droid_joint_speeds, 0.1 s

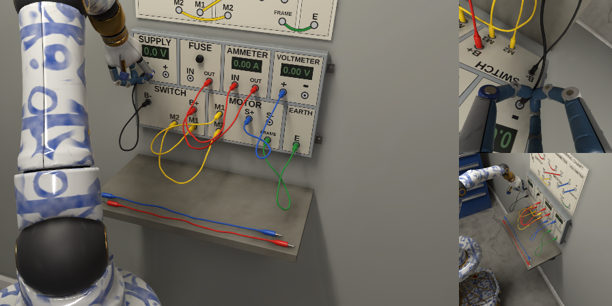R joints -34 31 -13 75 -8 46 -60, 665 228 1081, 52 1 -86, 2 100 2, 1, tips 0 -14 133, 3 1 134, -8 4 135. Torso joints 519. Base. Camera -290 -312 1456, 85 25 -47, 30 -95 5

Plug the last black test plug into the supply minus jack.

[0.03, 0.06, 0.01, -0.09, 0.02, 0.02, -0.03, 1.00, 0.000, 0.000, 0.000, 0.000, 0.000, 0.000, 0.000, 0.000, 0.000, 0.000, 0.000, 0.000, 0.00]
